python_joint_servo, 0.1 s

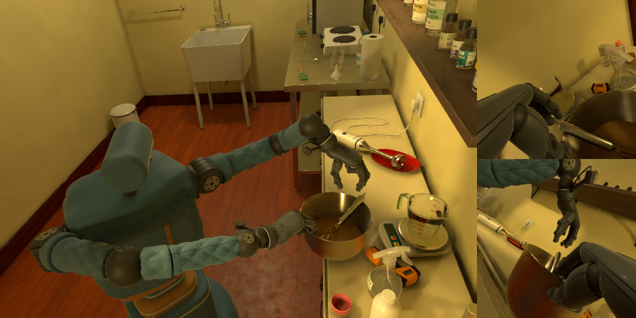R joints 123 -23 -110 64 -131 -4 -110, 480 387 108, 4 62 -78, 12 77 62, 0, tips 17 40 123, 24 57 124, 6 54 125, -14 59 120. L joints 8 85 47 109 68 -95 45, 491 565 188, 15 -3 -99, -81 -57 -11, 37, tips 17 -20 124, 26 -73 125, 6 -73 124, -13 -41 67. Torso joints 165. Camera 1016 -96 885, -72 40 -57, 56 82 -13
right.servo_j([2.150, -0.395, -1.916, 1.121, -2.293, -0.063, -1.919])
right.gripper.move(0.000)
right.move_thumb(0.017, 0.040, 0.123)
right.move_index(0.024, 0.057, 0.124)
right.move_middle(0.006, 0.054, 0.125)
right.move_ring(-0.014, 0.059, 0.120)
left.servo_j([0.140, 1.485, 0.828, 1.910, 1.195, -1.666, 0.783])
left.gripper.move(0.037)
left.move_thumb(0.017, -0.020, 0.124)
left.move_index(0.026, -0.073, 0.125)
left.move_middle(0.006, -0.073, 0.124)
left.move_ring(-0.013, -0.041, 0.067)
torso.move(0.165)

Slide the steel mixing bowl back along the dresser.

right.servo_j([2.142, -0.391, -1.906, 1.124, -2.297, -0.056, -1.927])
right.move_thumb(0.020, 0.057, 0.116)
right.move_index(0.024, 0.048, 0.121)
right.move_middle(0.006, 0.044, 0.120)
right.move_ring(-0.014, 0.057, 0.120)
left.servo_j([0.131, 1.518, 0.810, 1.930, 1.147, -1.729, 0.948])
left.move_thumb(0.017, -0.020, 0.123)
left.move_index(0.026, -0.074, 0.125)
